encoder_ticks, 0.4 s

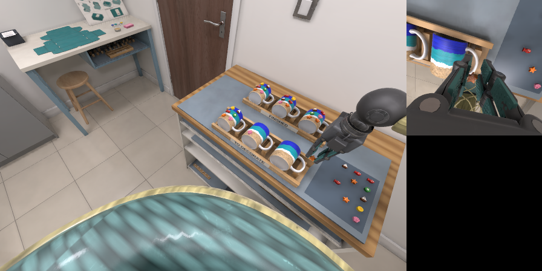R joints 104 53 78 129 96 78 -92, 569 -142 948, 3 10 -99, -23 -97 -11, 19. Torso joints 599. Base. Camera 114 38 1440, 52 31 -80, 52 -86 0
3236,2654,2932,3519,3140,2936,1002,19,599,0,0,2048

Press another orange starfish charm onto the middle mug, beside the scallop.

3193,2580,2968,3512,3105,2812,1080,0,599,0,0,2048
